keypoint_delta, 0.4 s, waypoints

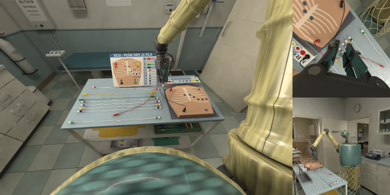R 120 420 562, 16 97 -21, -82 1 -57, 21. Base. Head -8 47. Camera 1455, 0 73 68, 100 0 0

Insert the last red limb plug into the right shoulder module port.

R449520508480478415476477451 B500500500
